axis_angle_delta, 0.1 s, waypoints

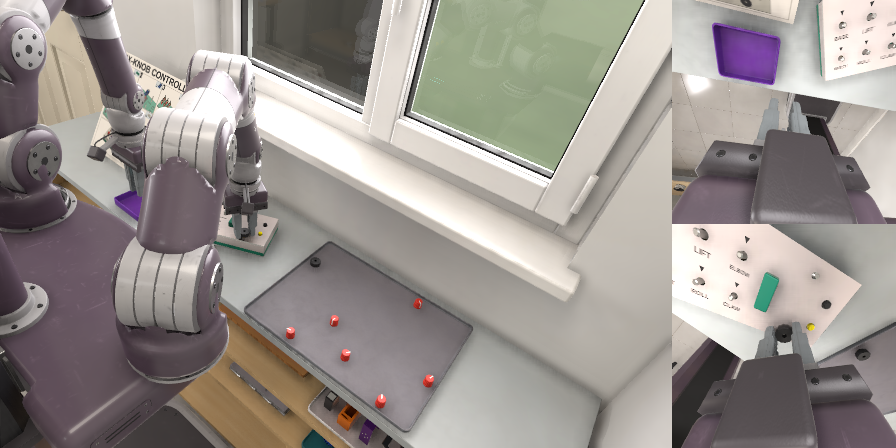R 429 76 800, 0 0 -100, 88 -48 0, 24. L 312 300 861, 0 0 -100, 0 -100 0, 18. Base. Camera -137 -519 1507, 66 41 -63, 60 -79 13

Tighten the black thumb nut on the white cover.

right position: 0.0 0.0 0.0; rotation: 0.00 0.00 -1.00 50.4; gripper: 0.0
left position: 0.0 -0.1 0.0; rotation: 1.00 -0.04 0.03 0.1; gripper: 1.8
base: 0.0 0.0 0.0
